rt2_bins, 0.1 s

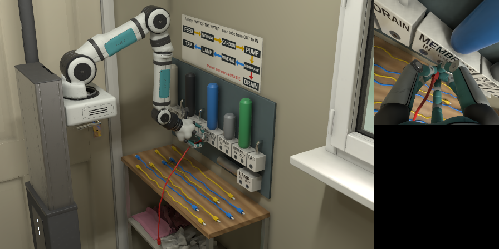R 593 -40 1002, 78 -5 -63, -25 -94 -23, 9, tips 0 -11 142, 13 -5 144, 6 9 142, -7 14 144, -14 -6 143. Base. Camera -578 -1834 1956, 48 79 -38, 85 -52 -1

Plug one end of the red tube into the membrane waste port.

0 129 128 128 128 128 128 219 128 128 128 128 128 128 128 128 128 128 128 128 128 128 128 128 128 128
